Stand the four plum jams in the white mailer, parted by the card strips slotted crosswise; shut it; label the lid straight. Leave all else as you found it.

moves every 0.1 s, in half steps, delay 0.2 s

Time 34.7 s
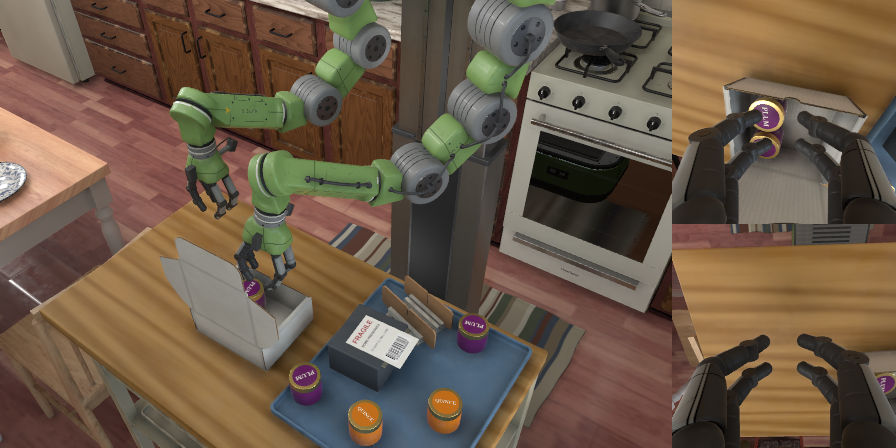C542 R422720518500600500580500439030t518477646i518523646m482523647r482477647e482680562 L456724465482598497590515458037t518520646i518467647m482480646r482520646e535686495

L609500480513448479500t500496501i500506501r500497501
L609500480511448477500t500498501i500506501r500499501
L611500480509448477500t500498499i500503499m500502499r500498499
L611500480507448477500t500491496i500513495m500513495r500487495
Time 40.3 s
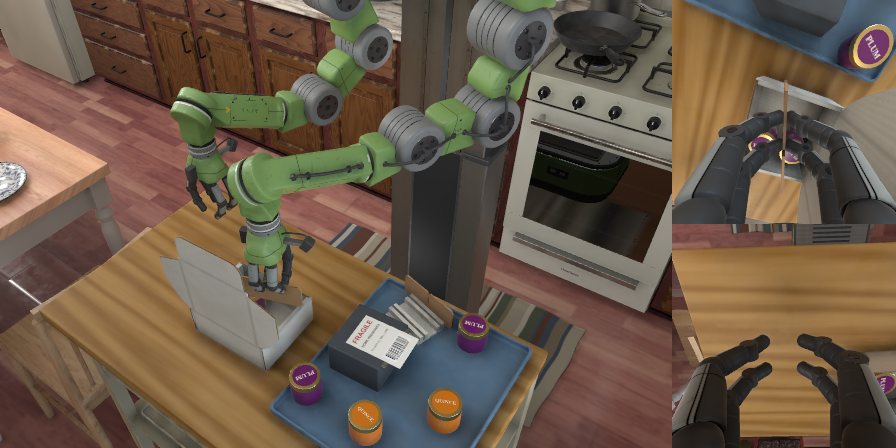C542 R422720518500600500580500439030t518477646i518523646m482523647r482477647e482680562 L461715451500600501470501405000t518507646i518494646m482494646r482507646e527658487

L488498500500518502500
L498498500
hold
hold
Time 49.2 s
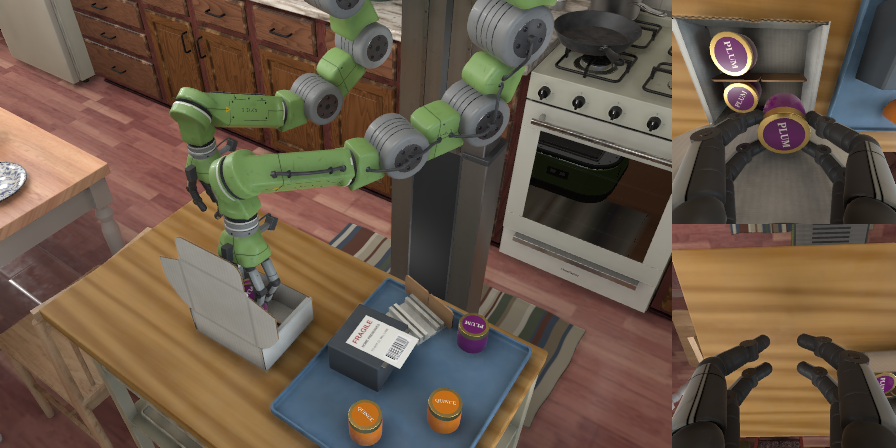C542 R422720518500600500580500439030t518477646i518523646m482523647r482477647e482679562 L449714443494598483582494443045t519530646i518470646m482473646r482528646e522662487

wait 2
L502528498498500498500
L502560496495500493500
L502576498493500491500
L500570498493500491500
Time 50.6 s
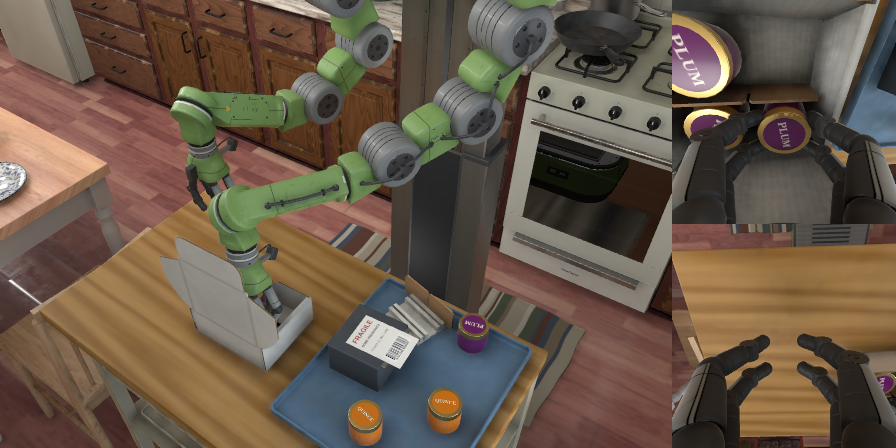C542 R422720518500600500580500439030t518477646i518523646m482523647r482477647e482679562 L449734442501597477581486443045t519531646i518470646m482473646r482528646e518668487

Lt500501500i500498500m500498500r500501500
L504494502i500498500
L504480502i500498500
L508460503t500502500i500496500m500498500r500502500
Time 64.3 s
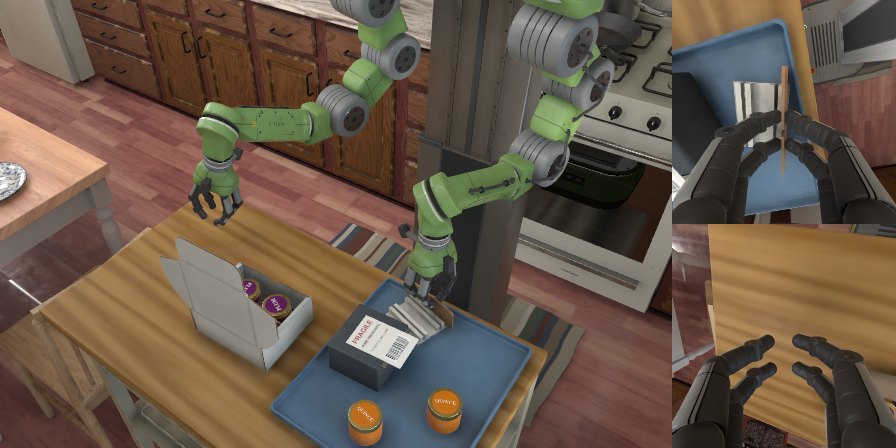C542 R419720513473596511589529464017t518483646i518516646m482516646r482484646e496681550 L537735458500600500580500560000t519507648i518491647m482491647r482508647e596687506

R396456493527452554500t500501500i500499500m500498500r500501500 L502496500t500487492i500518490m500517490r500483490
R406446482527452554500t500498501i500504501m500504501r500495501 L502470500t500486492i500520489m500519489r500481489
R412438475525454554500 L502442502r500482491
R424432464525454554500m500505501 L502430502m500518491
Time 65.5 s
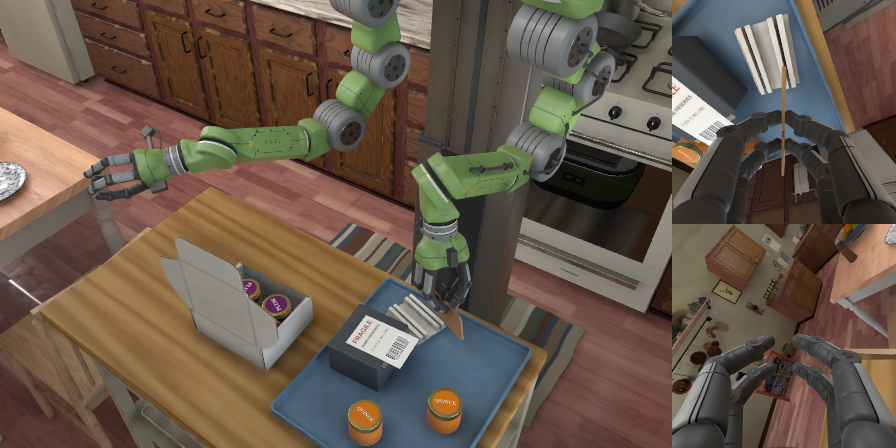C542 R373680490403511476495581558018t518483647i518517647m482517646r482483647e494689549 L542720438508596474596499529000t519506646i518492646m482493646r482506646e592681504

R543426429520462561500 L500464389452562466500e496506498
R559432429520462563500 L491456394452560464500
R571438432520464563500 L485450399450558461500
R583446438518464563500 L477444408451558459500
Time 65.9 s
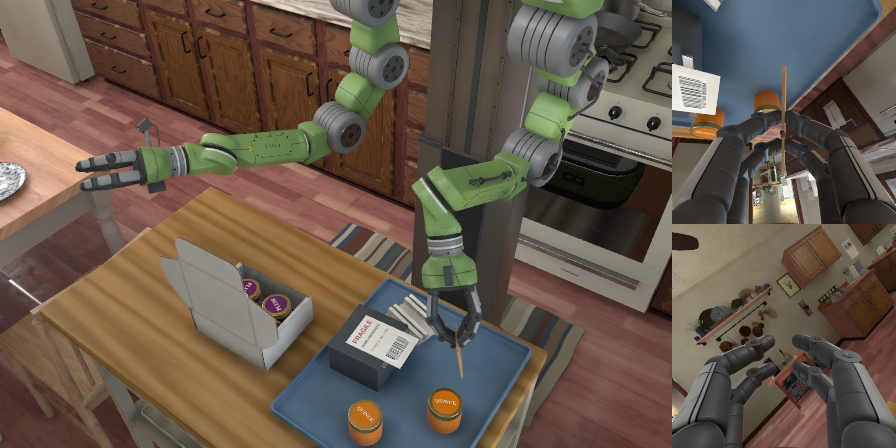C542 R379663474416478451449559562018t518483647i518517647m482517646r482483647e494691549 L543714413510580441597478488000t519506646i518492646m482493646r482506646e591683502

R592452443516466565500e494506499 L472438416451556457500
R601464450514466564500e496506499 L465434425449552455500e498504500
R608474457514468566500e496502499 L460430434447550455500e495510495
R615486464514468566500 L454426446446548453500
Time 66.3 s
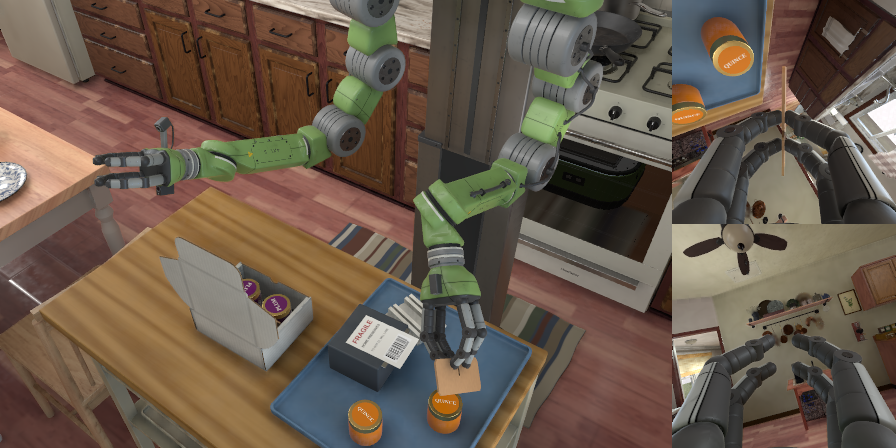C542 R398652460445454430417521551018t518483647i518517647m482517646r482483647e494693549 L538702393501554416575443465000t519506646i518492646m482493646r482506646e589685501

R620496473512468566500 L451424457446546453500
R623510481509468568500 L446426469444542450500
R622522489508468567500 L442426479442540452500
R619534499506468567500 L441430490442536452500
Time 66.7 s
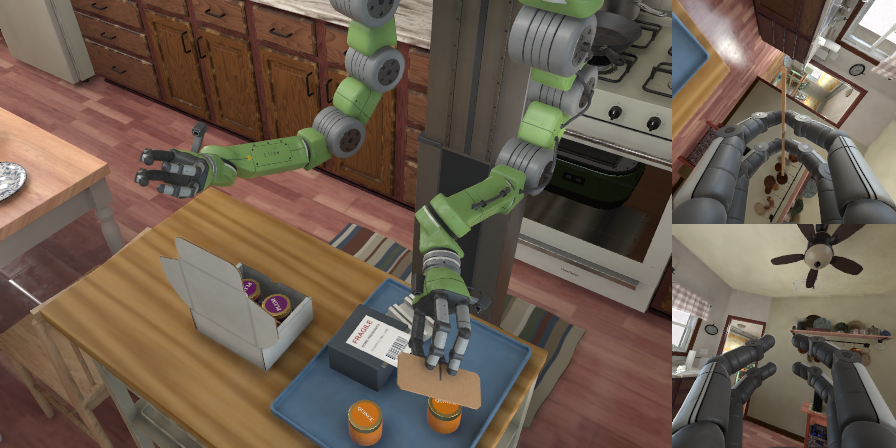C542 R423649453486445418408476532018t518483647i518517647m482517646r482483647e494694549 L527686382484522404538411474000t519506646i518492646m482493646r482506646e588687499

R618544507503468569500 L441430503440534452500
R613558514503470569500 L440434514437532454500
R608568520501470569500 L441438523433530455500
R599578529501468569500 L443446535433528455500
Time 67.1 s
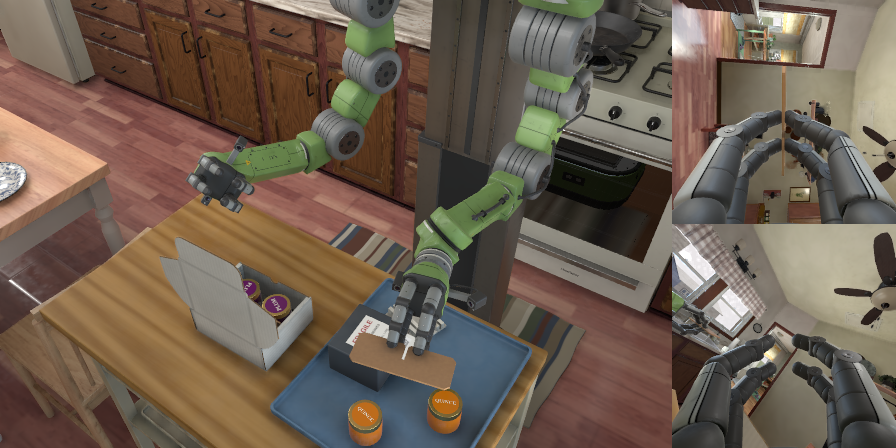C542 R448658453529452417426434512018t518483647i518517647m482517646r482483647e493695549 L514670380463491408501400509000t519506646i518492646m482493646r482506646e586688497

R590586534499468568500 L444452543433526457500
R576592538497470568500 L447460552430524461500
R566596539498470566500e493498495 L450466558430522463500e488542480
R546584536497474554500 L457472565428520467500
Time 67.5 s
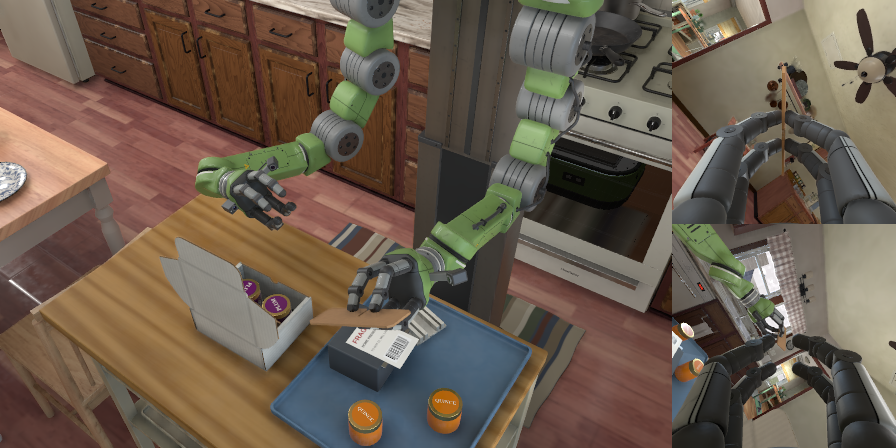C542 R469675459563474427464407501018t518483647i518517647m482517646r482483647e493696548 L501659388440467427477420555000t519506646i518492646m482493646r482506646e584694495

R532566530499480542500 L463480572423518468500
R518538518499488524500 L468490579421518472500
L473500583421518474500
L479510584420518478500
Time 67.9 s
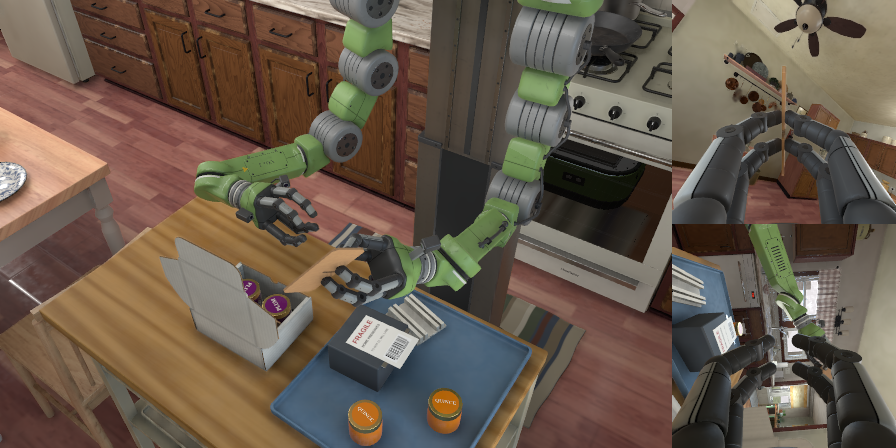C542 R477692466578498438498400500018t518483647i518517647m482517646r482483647e492696548 L491654402422454457471466589000t519506646i518492646m482493646r482506646e583700492

L483520585420518480500
L491530586419518484500
R502498502500500502500 L499540585419518486500
L506550581417518489500
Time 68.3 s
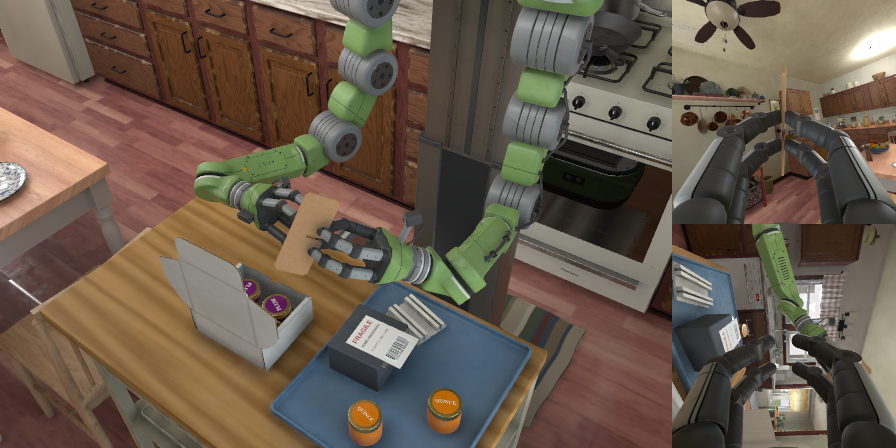C542 R478693466579499439499400500018t518483647i518517647m482517646r482483647e492696548 L487657420411454493481524595000t519506646i518492646m482493646r482506646e582701489

L512558578418520494500
L519566573418522496500
L526574566418522498500
L533582557417524500500
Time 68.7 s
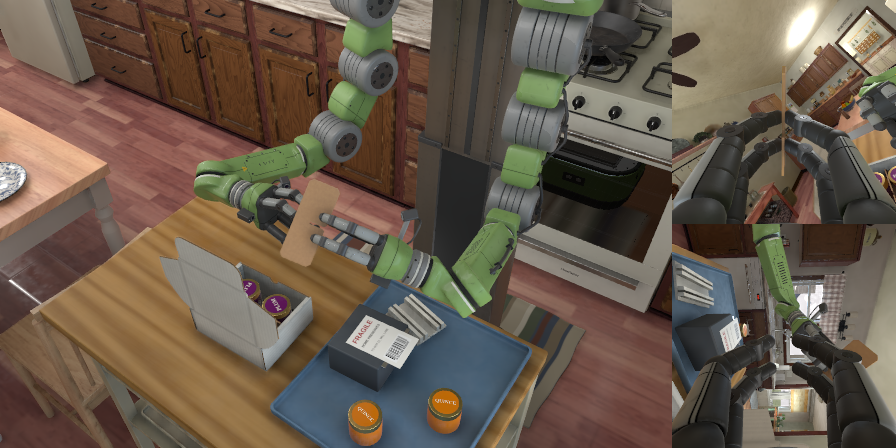C542 R478693466579500439500400500018t518483647i518517647m482517646r482483647e492696548 L488669437410467528494574568000t519506646i518492646m482493646r482506646e581701487

L538584551421526502500
L536574537433524504500
L529556524449518502500
L516532514472512500500
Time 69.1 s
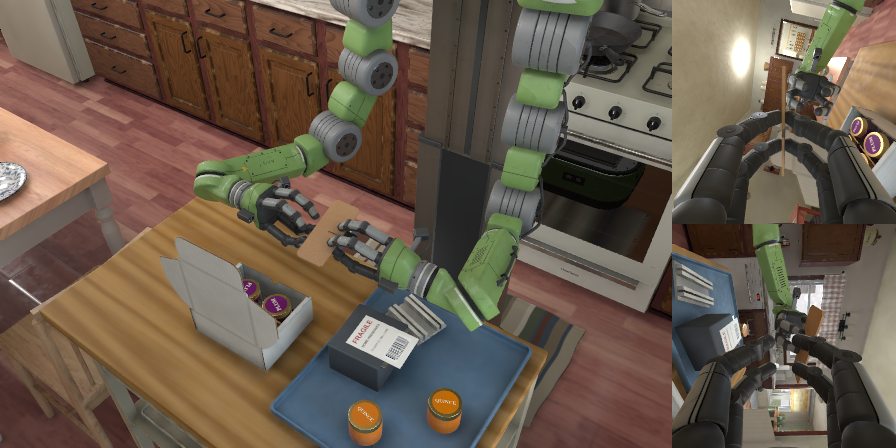C542 R478693466579500439500400500018t518483647i518517647m482517646r482483647e492696548 L494686449416491554500598517000t519506646i518492646m482493646r482506646e581701484

hold
hold
L502498502500500500500
hold
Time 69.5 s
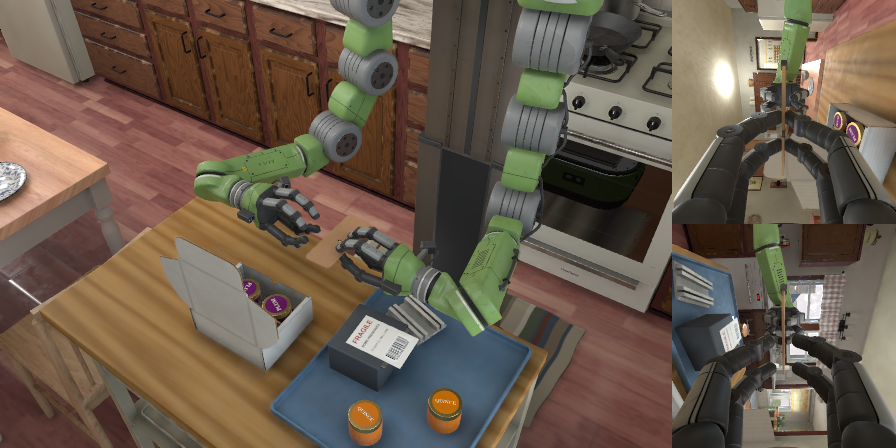C542 R478693466579500439500400500018t518483647i518517647m482517646r482483647e492696548 L497693451420500561500600500000t519506646i518492646m482493646r482506646e580700483

R504500499
R524498483502500498500
R546496468
R548498468502500498500
R535500478t500502500i500498500m500499500r500503500
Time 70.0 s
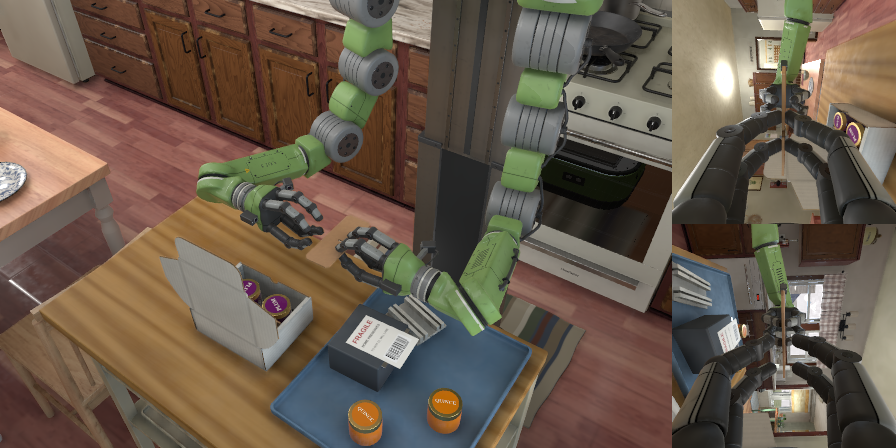C542 R481692464579500439499400499018t518483647i518517647m482517646r482483647e493696548 L497693451420500560500600500000t519506646i518492646m482493646r482506646e580700483

R517498490t500505500i500495500m500496500r500505500
Ri500495500r500505500
Rt500505500i500495500m500496500r500505500
R500500502t500505500i500495500m500496500r500505500
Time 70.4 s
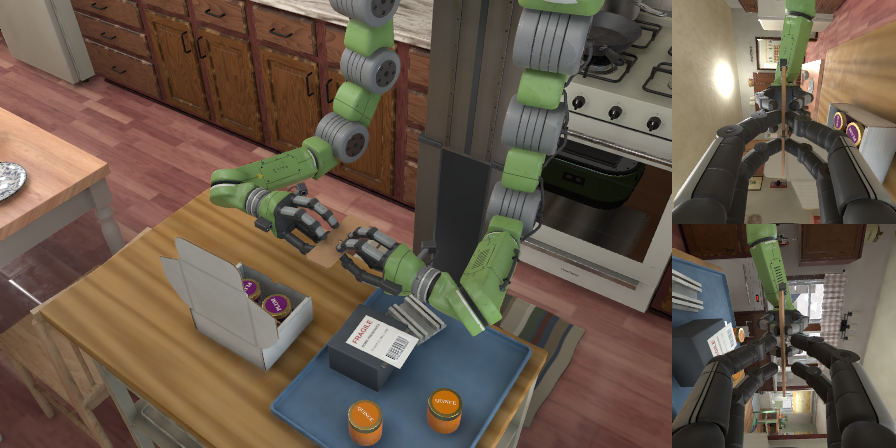C542 R487692459579500439499400499012t518486647i518514647m482515646r482486647e496697548 L497693451420500561500600500000t519506646i518492646m482493646r482506646e580700483

Rt500505500i500495500m500496500r500506500
Rt500505500i500495500m500496500r500506500
Rt500503500i500495500m500496500r500505500
Rt500499499i500499499m500496500r500501499
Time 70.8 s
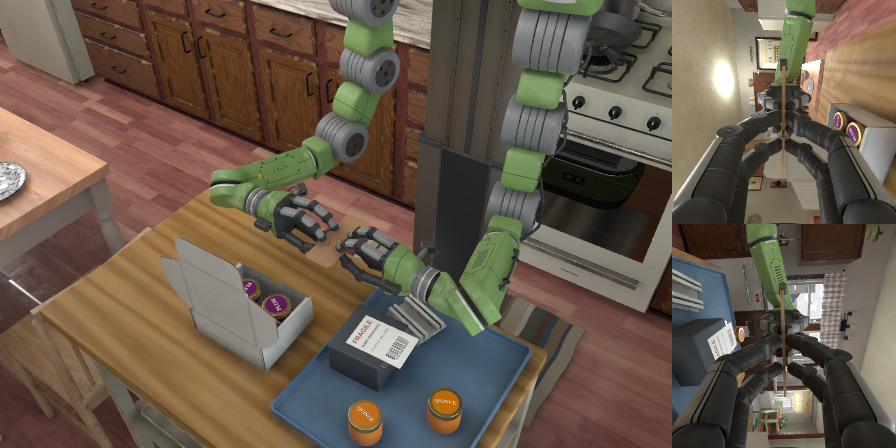C542 R487692459579500439498400499001t518491647i518509647m482511646r482491647e496697548 L497692451420500560500600500000t519506646i518492646m482493646r482506646e580700483

Rt500503499i500495498m500498499r500505498
Rt500509496i500488494m500491495r500512494
Rt500514494i500482491m500485492r500520490
Rt500515493i500479489m500482491r500522489 Lt500490495i500516492m500514494r500486493
Rt500514493i500479489r500520489 L502500500t500496498i500506497m500505498r500494498
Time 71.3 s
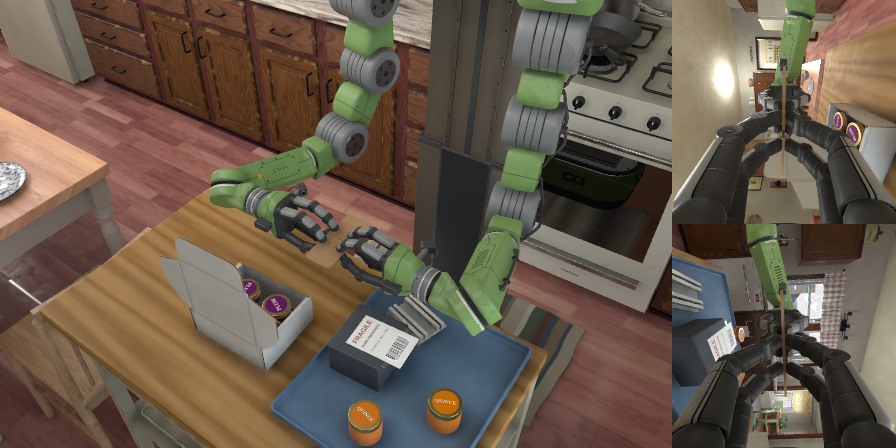C542 R487692459579500439498400499000t518493647i518508647m482508646r482493647e496697548 L497693451420500560500600500000t519506646i518492646m482493646r482506646e580700483

Rm500482491 Lt500501500i500499500m500499500r500501500
Rr500519490 Lt500501500i500499500r500501500
Lt500502500i500499500m500499500r500502500
Lt500502500i500498500m500498500r500502500
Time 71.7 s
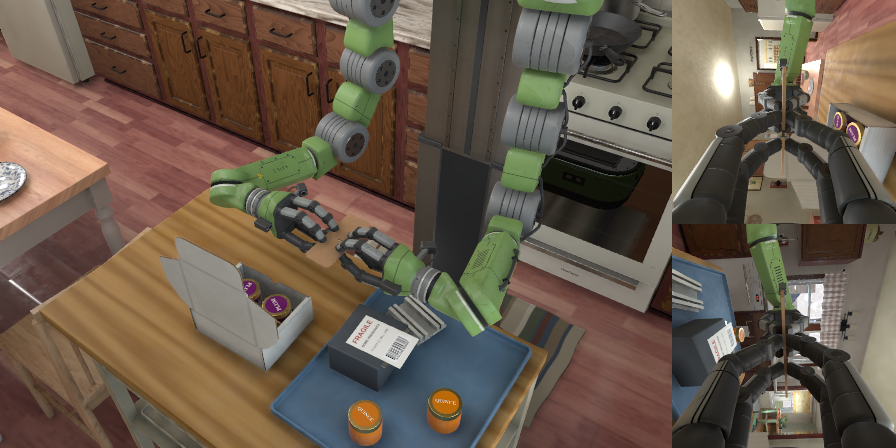C542 R487692459579500439499400499000t518494646i518507647m482508646r482495646e496697548 L497693451420500561500600500000t519507647i518491646m482491646r482508647e580700483

Lt500505500i500495500m500495500r500505500
Lt500507500i500493500m500493500r500506500
Li500495500r500506500
Lm500498500
L504498499t500502500m500499500r500503500
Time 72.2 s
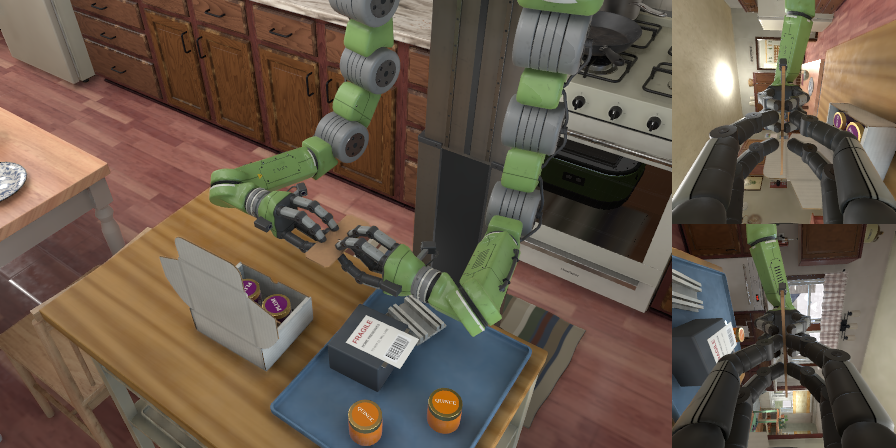C542 R487692459579500439499400499000t518494646i518507647m482508646r482495646e496697548 L497693451420500560500600500012t519514647i518485646m482486646r482513646e580700483

L517500478496500501500t500504500i500497500m500497500r500504500
R500500502500500502500 L530502455490500503500t500503500
R483504508505500509500 L519504446473500505500
R462508513512500518500 L496506451457502509500
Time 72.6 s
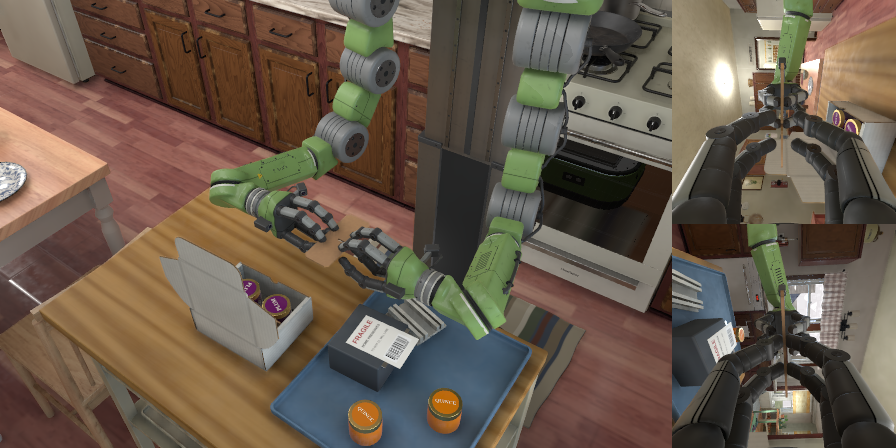C542 R487692460579500439499400499000t518494646i518507647m482508646r482495646e496697548 L499693448420501560500600498019t519518647i518483647m482483646r482517646e580700482

R454510510519500527500 L477506459446504511500
R459514505524500533500 L468508464442506511500
R464516499526500536500 L464506465442506511500
R464516495526500536500 L464506467442508511500
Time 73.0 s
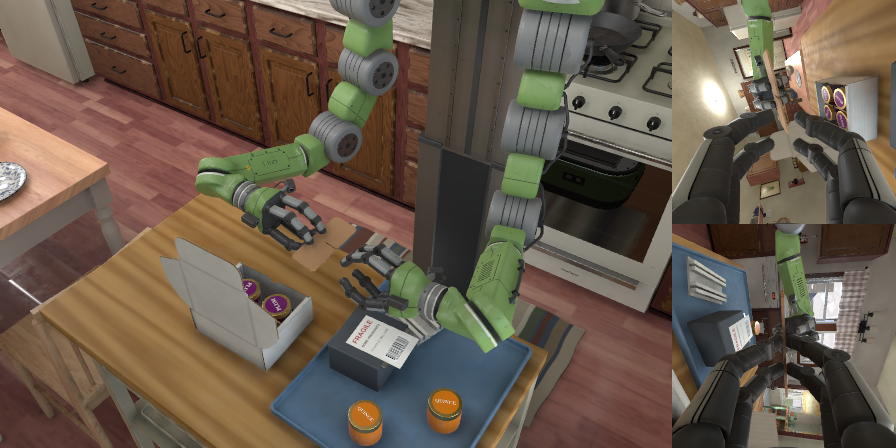C542 R479695461578517440513401489000t518494646i518507647m482508646r482495646e492695546 L498695438421514560493594468021t519519647i518481647m482481646r482519647e577697472

R467516494527498538500 L464506467442512511500
R467516494527498538500 L464506469444514509500
R467516494525500538500 L464506469444516509500
R467518494525500538500 L462506469444518509500
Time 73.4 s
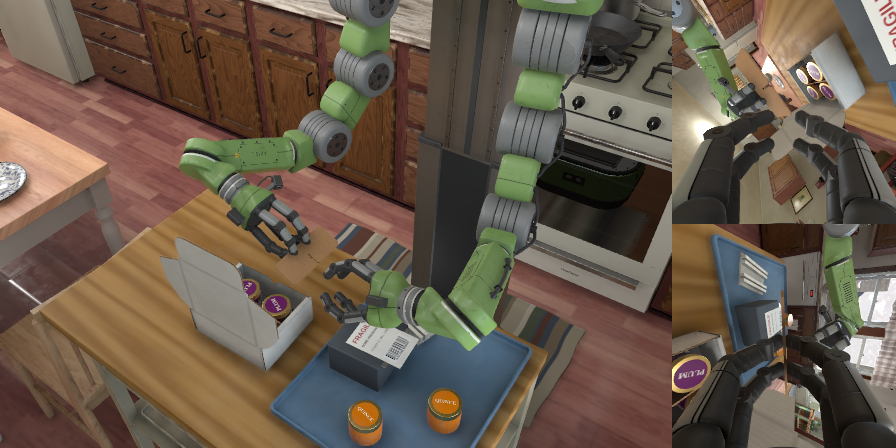C542 R471700460570548447538412471000t518494646i518507647m482508646r482495646e486691541 L490697430424532556482572433022t519519647i518481647m482481646r482519647e572693464

R469518492527498538500 L462506469447520507500
R469520492527498538500 L462506469447522507500
R467518492525500538500 L464508469447526507500
R469520492528500536500 L463506471449528506500
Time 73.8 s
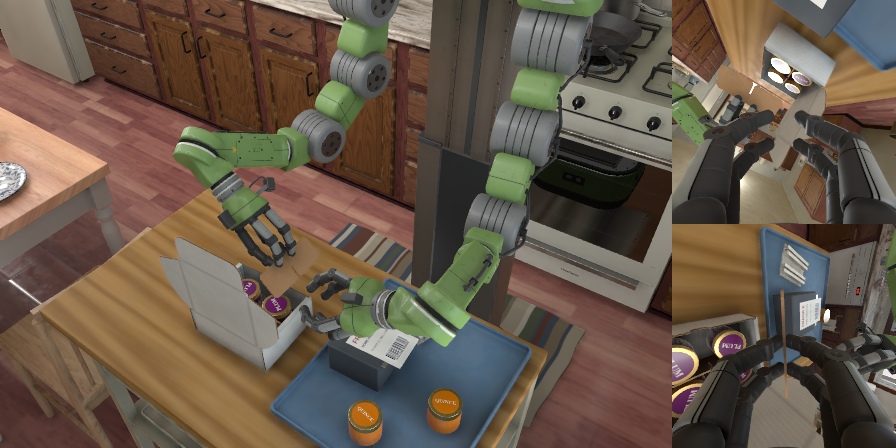C542 R464705458554573459559432457000t518494646i518507647m482508646r482495646e483687535 L482699423429549551467541415022t519519647i518481647m482481646r482519647e565687457

R469518492528498536500e500470466 L465504471453526504500
R469518492527498538500e504470466 L469504476457524503500
R471518492525498538500e506476467 L480504483469518502500
R471522492525498538500e507484465 L489502493482510500500
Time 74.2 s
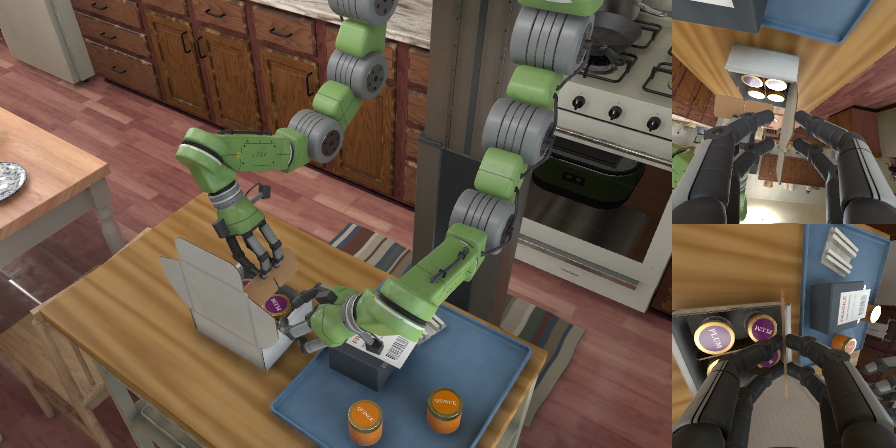C542 R456710457533591476574459447000t518494646i518507647m482508646r482495646e482682528 L474702416437563545449509415022t519519647i518481647m482481646r482519647e557680452

R471518492526498536500e507486465
R474518495522500531500e506490469
R484510496515500522500
R492506499508500513500 L502498502
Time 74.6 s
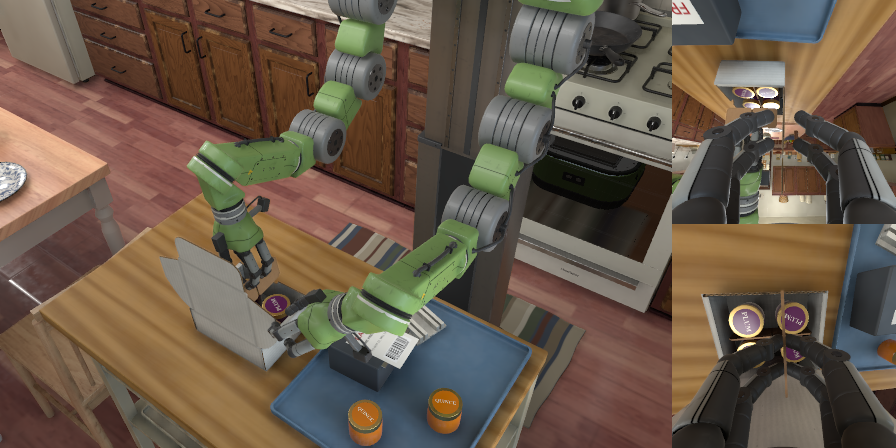C542 R448714455509599494581489443000t518494646i518507647m482508646r482495646e483678521 L472702414440568541443499418022t519519647i518481647m482481646r482519647e553676450

R496502501503500506500
hold
hold
hold
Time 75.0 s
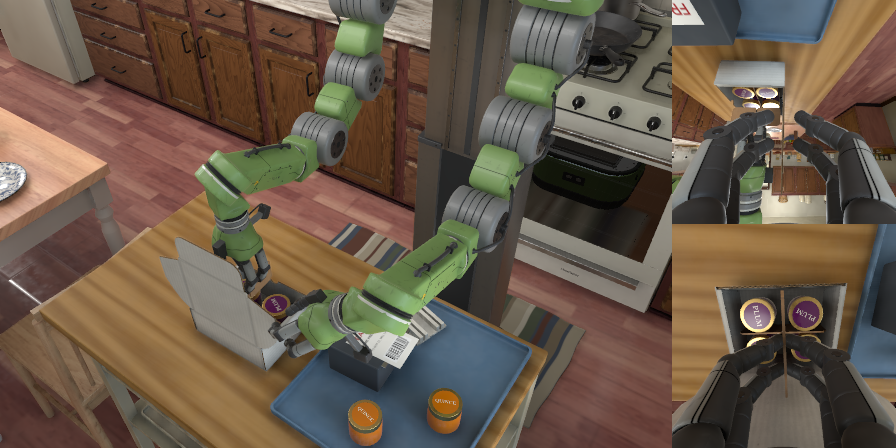C542 R446716455500600500582500443000t518494646i518507647m482508646r482495646e484677518 L472702414439568541443499418022t519519647i518481647m482481646r482519647e553676450

R499520504
R496538503500502500500t500519489i500471482m500473484r500526484
R496536503t500521488i500468480m500471482r500529482
R498524504m500470482
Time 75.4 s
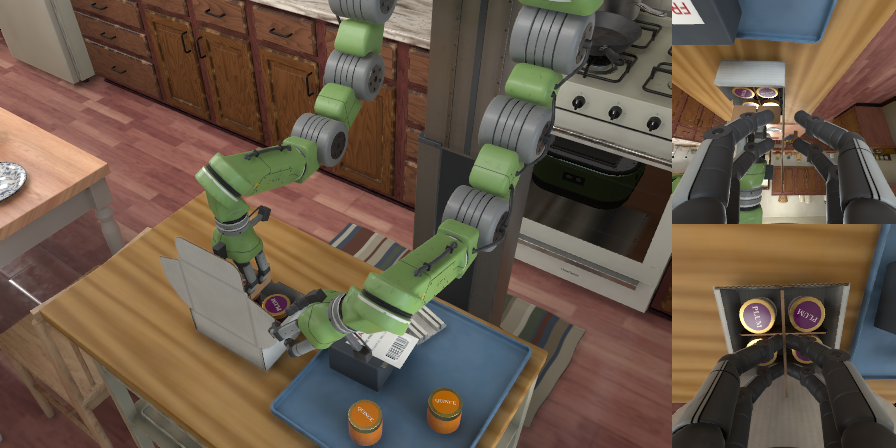C542 R446719455500600500582500443000t518494646i518507647m482508646r482495646e484678518 L472702414439568541443499418022t519519647i518481647m482481646r482519647e553676450

R501520504t500521488i500468480m500471482r500530482
R502518502
R502522502r500530481
R504532502
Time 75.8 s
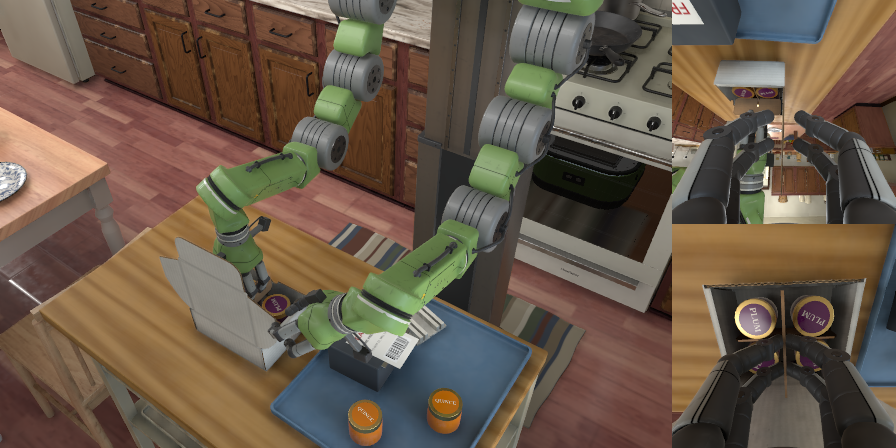C542 R445725455500600500581500442000t518494646i518507646m482507645r482495646e485681519 L472702414439568541443499418022t519519647i518481647m482481646r482519647e553676450

R501538504500500500500
R502538502
R501528504
hold
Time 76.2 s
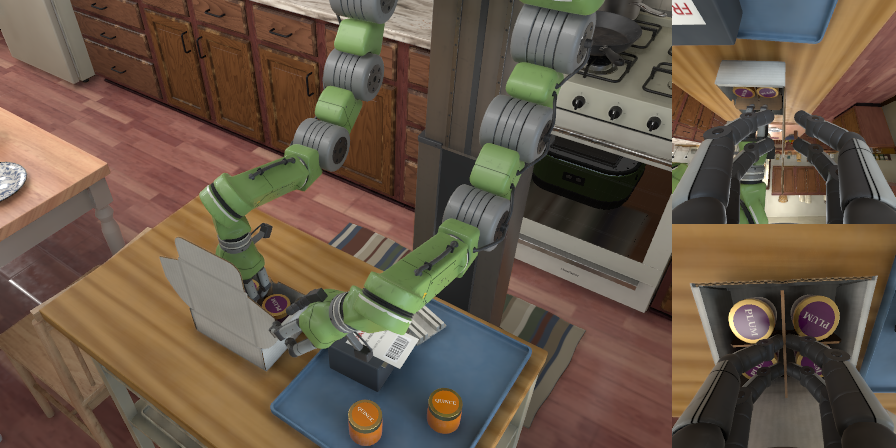C542 R445729455500600499581500442000t518495646i518507646m482508645r482495646e485682519 L472702414439568541443499418022t519519647i518481647m482481646r482519647e553676450

hold
hold
R502504502
R504500502
R504494501
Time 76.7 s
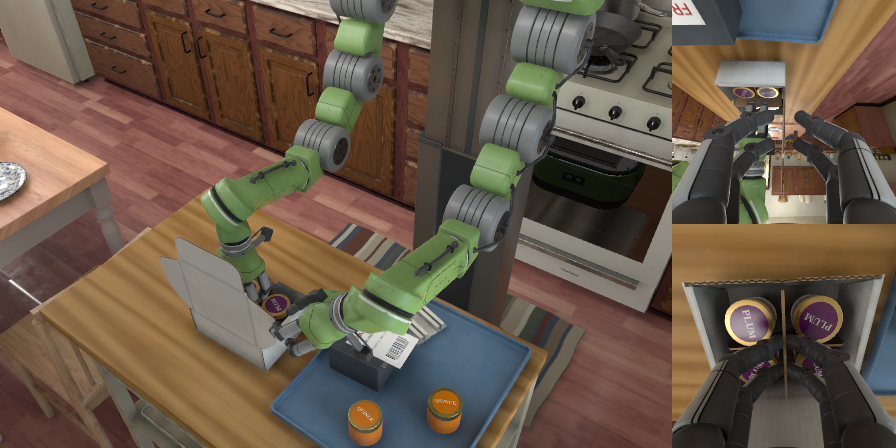C542 R445731455500600499581500442000t518495646i518507646m482508645r482495646e485683520 L472702414439568541443499418022t519519647i518481647m482481646r482519647e553676450

R506490501
R504494502
R504504502
R502510502
